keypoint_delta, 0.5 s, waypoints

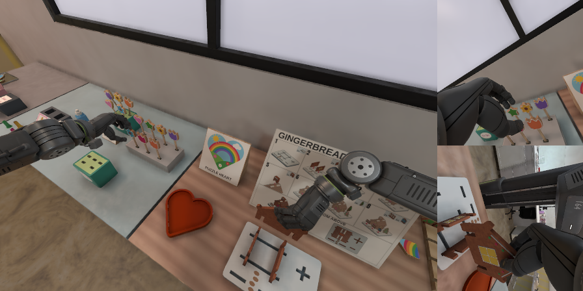R 165 466 196, -54 79 30, -41 7 -91, 3, tips 13 29 105, 18 45 106, 3 44 105, -10 41 103, -23 41 92. L -295 400 437, 28 89 36, -11 40 -91, 29, tips 13 -18 104, 18 -60 105, 4 -60 105, -11 -60 102, -23 -62 92. Base. Camera 701, 0 72 69, 100 0 0

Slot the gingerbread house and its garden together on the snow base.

R499550494498501495502501504t500515495i499489496m500499499r501496498l500501500 L500500500500502496501498504t500500500i500499500m500500500r500500500l500500500 B500500500
